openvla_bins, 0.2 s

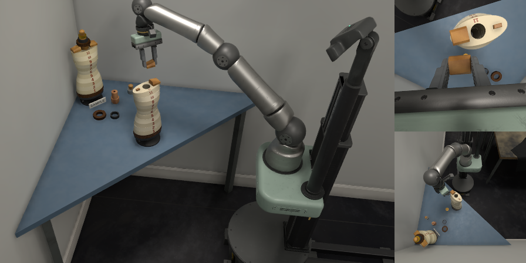R -189 -273 1730, 7 85 52, -87 31 -39, 35. Base. Camera 1364, 6 -72 -69

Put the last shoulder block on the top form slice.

120 143 114 128 121 120 70 128 128 128
